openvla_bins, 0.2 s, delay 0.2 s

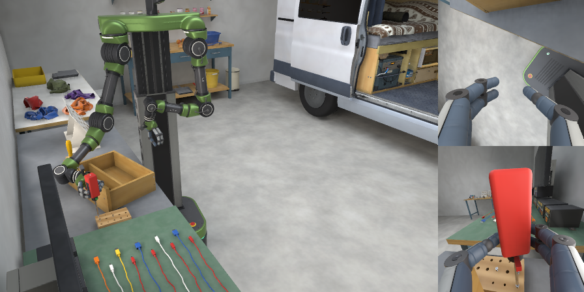R -567 207 1598, 63 39 -67, -78 27 -57, 34, tips 0 -22 142, 12 29 148, -12 29 148. L -372 -18 2116, 34 94 8, -65 17 74, 39, tips 0 29 145, 12 -28 147, -12 -28 147. Base. Camera 1045, -1 -90 -43

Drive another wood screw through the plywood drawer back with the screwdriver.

128 128 128 128 128 128 39 128 128 128 128 128 128 128 128 128 128 128 128 128 128 128 80 128 128 128 128 128 128 128 128 128 128 128 128
